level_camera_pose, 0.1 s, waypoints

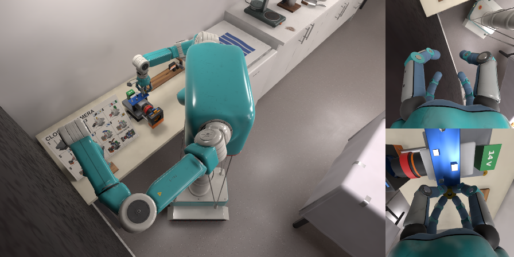R -242 1071 989, -4 100 2, 9 -2 100, 18, tips 0 -16 123, 16 0 123, 0 16 123, -16 0 122. L -311 803 372, 0 100 0, 28 0 96, 53, tips 0 33 123, 33 0 123, 0 -33 123, -33 0 123. Base. Camera 2064, 4 83 56, 100 -4 0
R439768497496600502509498600018t500500500i500500500m500500500r500500500 L422701343500600500528500596053t500500500i500500500m500500500r500500500 B500500500

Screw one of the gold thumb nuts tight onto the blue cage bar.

R440768497496600502507498600004t500513493i480502489m498480489r518502490 L423701343500600500528500596053i500500499r500500499
